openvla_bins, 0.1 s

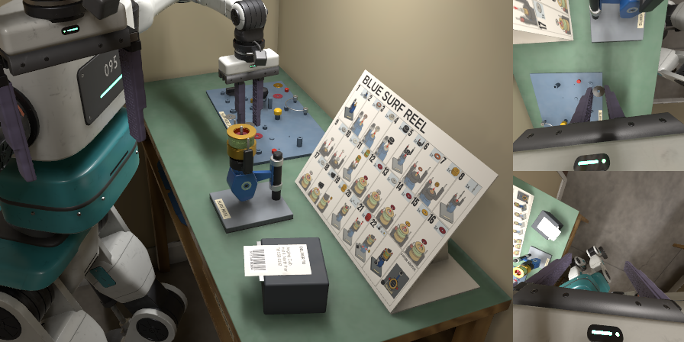R -204 -28 660, -1 82 57, -78 35 -52, 128. L -18 -117 1320, -1 82 57, -90 24 -36, 28. Base. Camera 757, 1 -83 -56

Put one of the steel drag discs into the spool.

128 128 128 128 128 128 255 128 123 110 128 121 124 0 128 128 128
